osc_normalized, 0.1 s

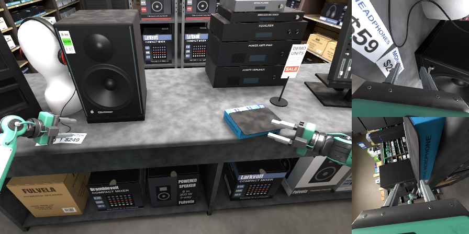R 656 -423 81, 68 73 -9, -11 -3 -99, 50. L 772 370 48, 65 -49 -58, 46 -34 82, 50. Camera 140 -8 561, 79 -7 -61, -9 -100 0

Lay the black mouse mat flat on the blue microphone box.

[0.037, 0.006, 0.001, 0.000, 0.000, 0.000, 0.09, 0.000, -0.001, 0.000, 0.000, 0.000, 0.000, 0.09]
